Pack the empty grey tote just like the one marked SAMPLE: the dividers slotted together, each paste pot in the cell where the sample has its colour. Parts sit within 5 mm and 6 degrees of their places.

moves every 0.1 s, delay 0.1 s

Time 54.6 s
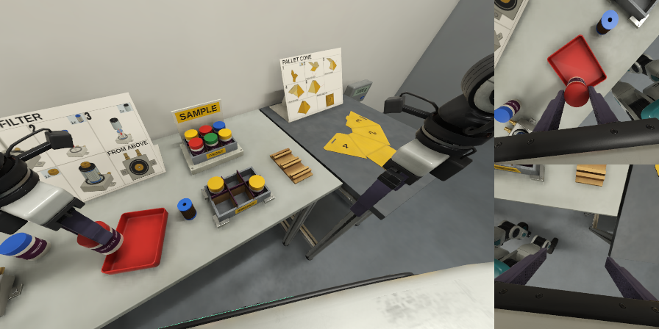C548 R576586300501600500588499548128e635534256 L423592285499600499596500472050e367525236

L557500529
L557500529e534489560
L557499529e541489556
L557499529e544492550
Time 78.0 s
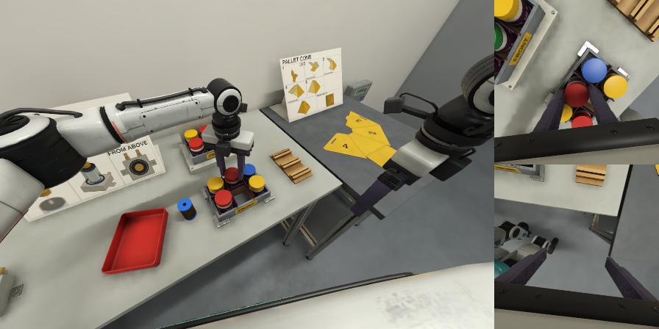C548 R576587300500600500588500548128e635534256 L488609335500600500596500472050e427539291

L500508500500500500511
hold
hold
hold
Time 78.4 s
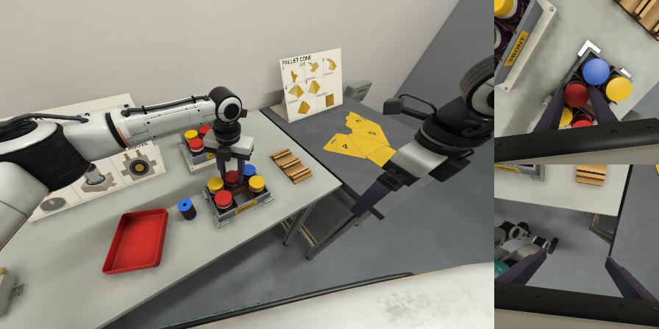C548 R576587300500600500588500548128e635534256 L488613335500600500596500472056e427541291

hold
hold
L500492500
L499481499
L495465496
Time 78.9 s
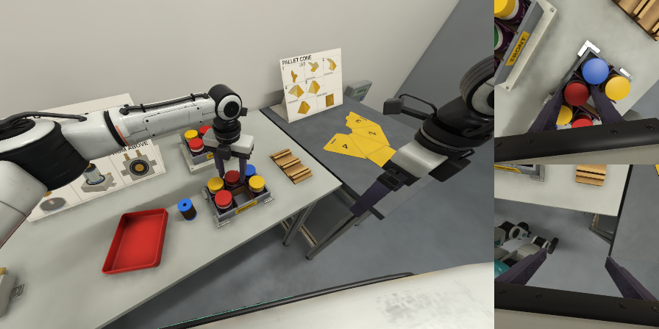C548 R576587300500600500588500548128e635534256 L488610335500600500596500472061e427540291

L489454492500500500517
L476454483
L463462474e459480486
L454474467e450486479
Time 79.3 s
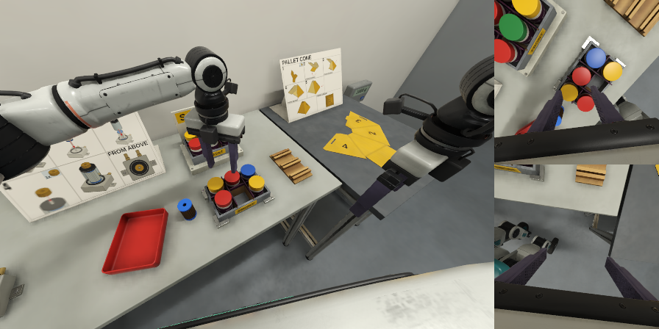C548 R576587300500600500588500548128e635534256 L480592329500600501596500472061e419532289

L450485463e447494473
L448493462e448499468
L448498462
L448500462
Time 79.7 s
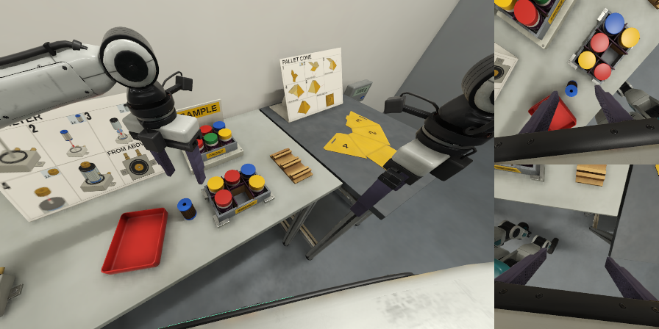C548 R576586300500600500588500548128e635534256 L458584313500600501596500472078e396528277

L447501462
L447501462
L447501462
L448501462e470502439
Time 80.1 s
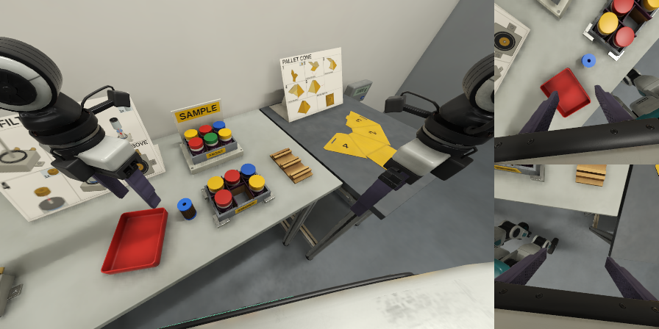C548 R576586300500600500588500548128e635534256 L435584297500600501596500472078e376530257

L448501461e475501433
L447501461
L447501462
L447501462
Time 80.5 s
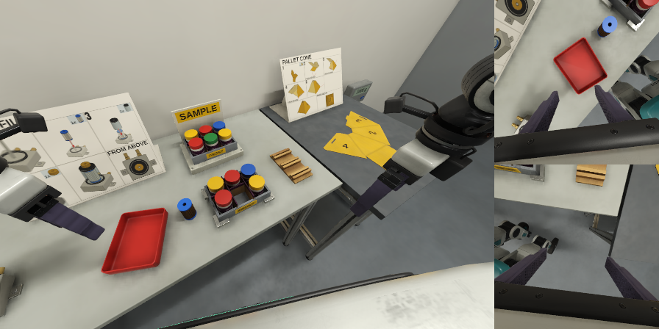C548 R576586300500600500588500548128e635534256 L412585280500600501596500472078e365532227

L447501462
L447500462
L447500462
L447501462e516504450
